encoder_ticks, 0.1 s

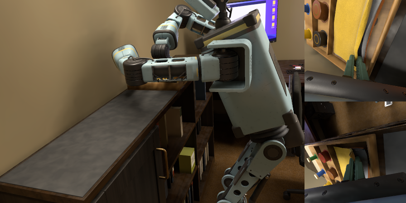R joints 143 -3 -115 101 119 -96 89, 367 -50 40, 0 -56 -83, -1 83 -56, 2. L joints 111 18 -84 78 105 -66 59, 554 -45 39, 2 -56 -83, -1 83 -56, 8. Torso joints 450. Base. Camera -109 1297 429, 38 -86 -33, -92 -37 -10
3672,2017,741,3203,3406,958,3062,2,3306,2247,1093,2941,3238,1302,2717,8,450,0,0,2048

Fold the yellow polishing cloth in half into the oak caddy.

3672,2017,741,3203,3406,958,3062,14,3306,2247,1094,2938,3238,1301,2715,23,450,0,0,2048
